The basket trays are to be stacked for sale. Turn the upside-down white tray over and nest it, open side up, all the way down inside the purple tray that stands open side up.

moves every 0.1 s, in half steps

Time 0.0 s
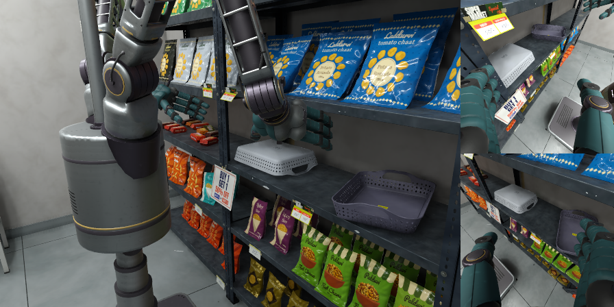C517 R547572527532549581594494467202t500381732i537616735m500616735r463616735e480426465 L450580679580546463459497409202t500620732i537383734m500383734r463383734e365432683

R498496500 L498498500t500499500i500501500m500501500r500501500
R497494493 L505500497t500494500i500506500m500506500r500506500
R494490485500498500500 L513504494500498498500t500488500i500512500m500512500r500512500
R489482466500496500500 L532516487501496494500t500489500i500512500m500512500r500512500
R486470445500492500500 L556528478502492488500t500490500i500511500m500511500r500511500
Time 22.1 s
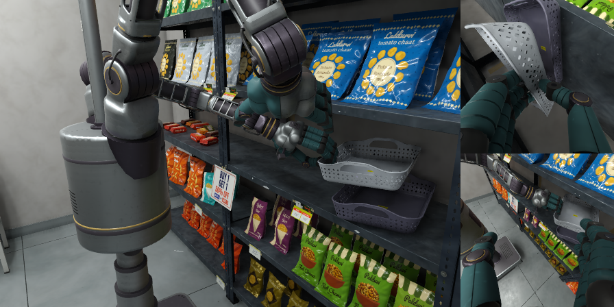C517 R535548481514551585599494487202t500381732i537616735m500616735r463616735e470422464 L593610574587547484468577555000t500518729i537490734m500491734r463492735e455559681

L498492502
hold
hold
hold
L500498498501500496500
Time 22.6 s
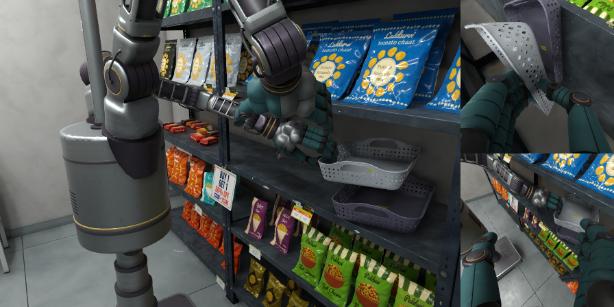C517 R535548481514551585599494487202t500381732i537616735m500616735r463616735e470422464 L593609574587547484468577555000t500518730i537490734m500491734r463492735e455559682

L507504495502500498500
L516514488506502501500
L525522482508504501500t500487495i500511495m500512494r500516491e533488469
L528528478511504506500e543482460
L525530480513504510500e547472457
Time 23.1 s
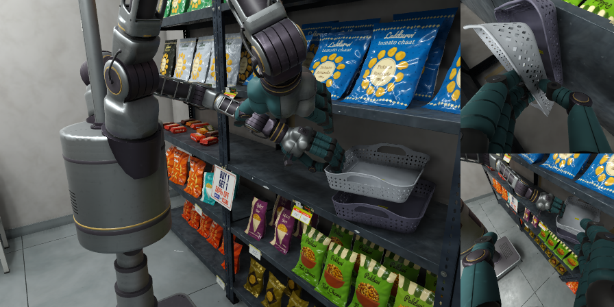C517 R535548481514551585599494487202t500381732i537616735m500616735r463616735e470422464 L599617570584552486466571561000t500518730i537490734m500491734r463492735e462555675

L519528485512502512500e545468458
L514526488510500512500e545454460
L510522489507500507500e540452464
L509518491504500503500e527472472
L509516493500500502500e516496478
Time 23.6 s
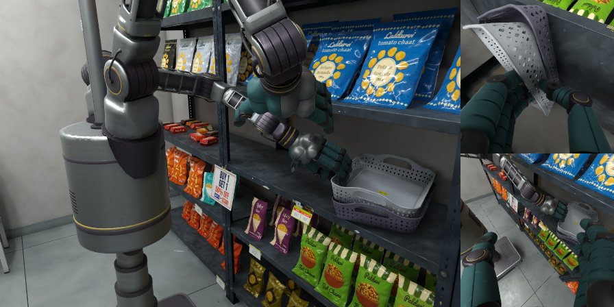C517 R535548481514551585599494487202t500381732i537616735m500616735r463616735e470422464 L603625567579560489461563567000t500518729i537491734m500491734r463492735e472544666

L507514495e509510483
L505508497e509512483
L501502496e506512487
Le501510494
Le501510496
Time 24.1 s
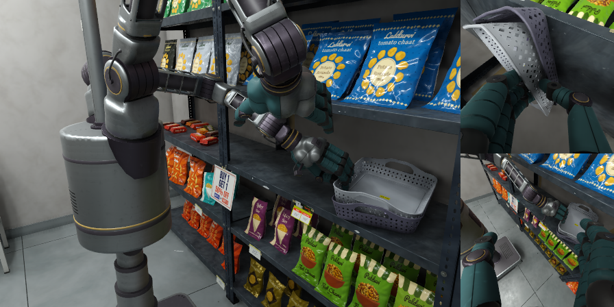C517 R535548481514551585599494487202t500381732i537616735m500616735r463616735e470422464 L605628566578561489460563567000t500518729i537491734m500491734r463492735e474545664

Le501508496
L496494499500500498500e501510496
Le501508496
hold
L498494502500500500500t500491497i500508496m500509495r500513494
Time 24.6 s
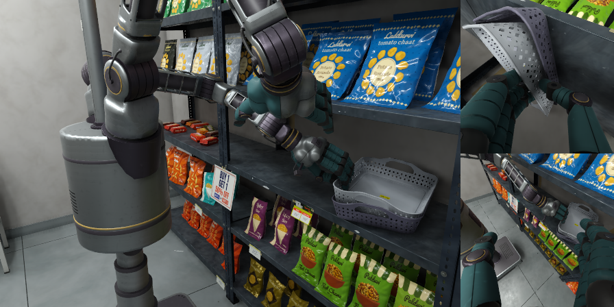C517 R535548481514551585599494487202t500381732i537616735m500616735r463616735e470422464 L605627566578562490460562567000t500518729i537491734m500491734r463492735e474545663

Lt500497499i500503499m500503499r500504498
Lt500501500i500499500m500499500r500499500
Lt500501500i500499500m500499500r500499500
Lt500502500i500498499m500498499r500499499
Lt500502500i500498499m500498499r500499499
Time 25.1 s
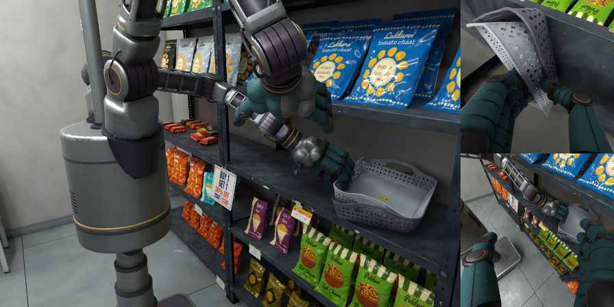C517 R535548481514551585599494487202t500381732i537616735m500616735r463616735e470422464 L605627566578562490459562567005t500521730i537488734m500488734r463489735e474544663

Lt500506500i500492500m500493500r500494499
Lt500515501i500484500m500484500r500487498
Lt500524502i500480501m500480501r500479500
L496498501t500532502i500479501m500479501r500478501
Lt500538501i500480501m500480501r500477501
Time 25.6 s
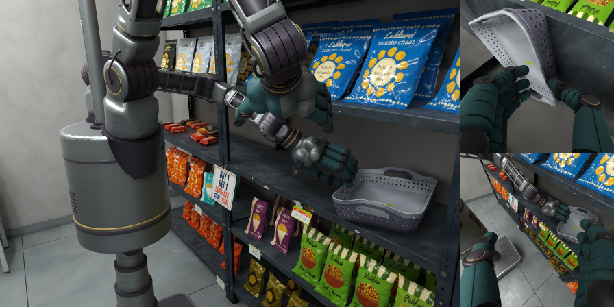C517 R535548481514551585599494487202t500381732i537616735m500616735r463616735e470422464 L605627566578562490460562567053t500547732i537465735m500465735r463467735e474544663

Lt500518500i500484500m500484500r500482500
Lt500503501
Lt500493501
Lt500492501
Lt500494500
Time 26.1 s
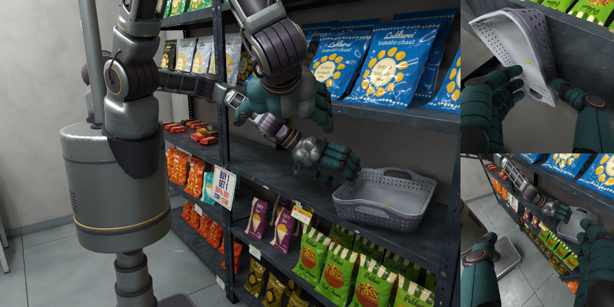C517 R535548481514551585599494487202t500381732i537616735m500616735r463616735e470422464 L605627566578562490460562567073t500553732i537453735m500453735r463452735e474544664

hold
Le501508496
L496492501
Lt500499500
L496492501
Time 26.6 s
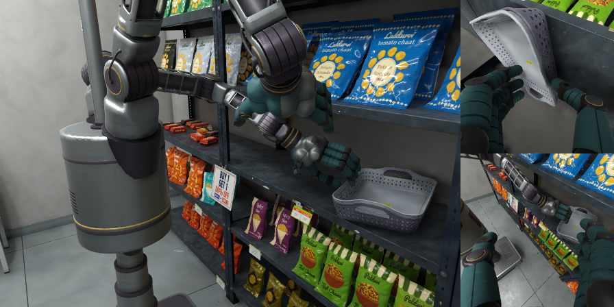C517 R535548481514551585599494487202t500381732i537616735m500616735r463616735e470422464 L605627566578562490460562567071t500551732i537452735m500453735r463452735e474545664

L496492501
L496492501
L496492501
L495492503
L495490503
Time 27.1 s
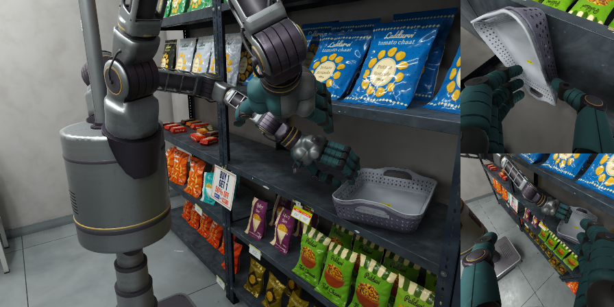C517 R535548481514551585599494487202t500381732i537616735m500616735r463616735e470422464 L604626566578562490460562567070t500551732i537452735m500453735r463452735e474544664

L493490503
L491482505
L487472508e497494508
L478462509
L469460505
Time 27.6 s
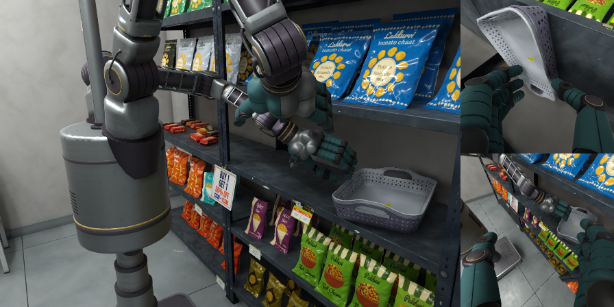C517 R535548481514551585599494487202t500381732i537616735m500616735r463616735e470422464 L601620568578561489460563567070t500551732i537452735m500453735r463452735e472541668

L451460490498494498500e497494506
L433466476499488496500e501514494
L415474459501484492500e510526477
L408478454501482492500e518530462
L406478451501480492500e524532451
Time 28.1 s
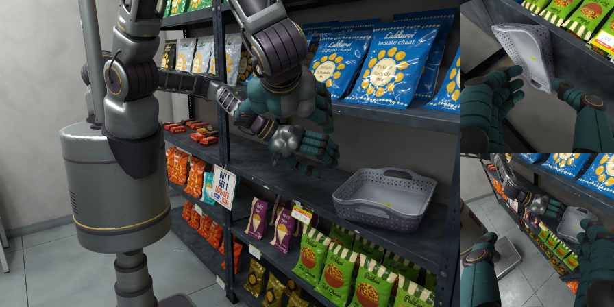C517 R535548481514551585599494487202t500381732i537616735m500616735r463616735e470422463 L581612560582557498456566561070t500551732i537452735m500453735r463452735e472544667

L414480454501482492500e527528445
L434484466503486494500e524522451
L459490479502490498500
L481494491
hold
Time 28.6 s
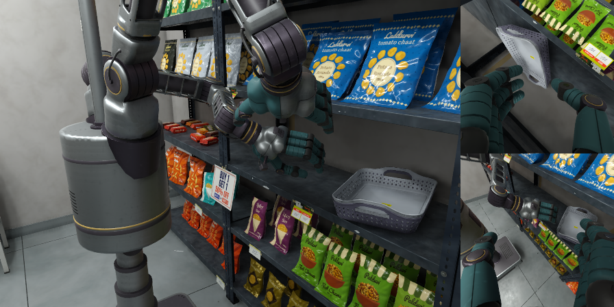C517 R535548481514551585599494487202t500381732i537616735m500616735r463616735e470422464 L569610554584555506452567558070t500551732i537452735m500453735r463452735e476549659

hold
L496496499
hold
hold
hold
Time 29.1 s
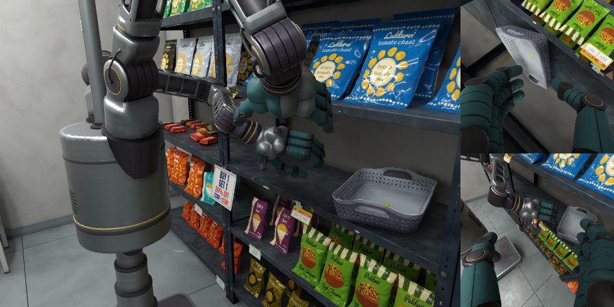C517 R535548481514551585599494487202t500381732i537616735m500616735r463616735e470422464 L569610554583555506452566558070t500551732i537452735m500453735r463452735e476548658

hold
hold
hold
hold
hold
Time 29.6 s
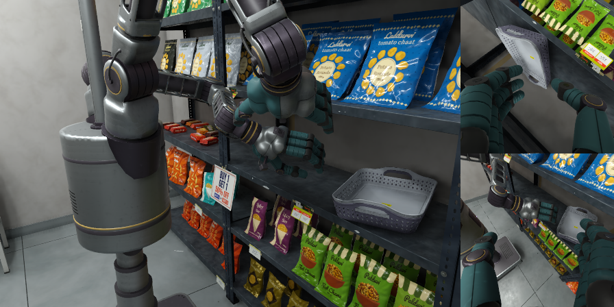C517 R535548481514551585599494487202t500381732i537616735m500616735r463616735e470422464 L569610554583555506452566558070t500551732i537452735m500453735r463452735e476548658

done
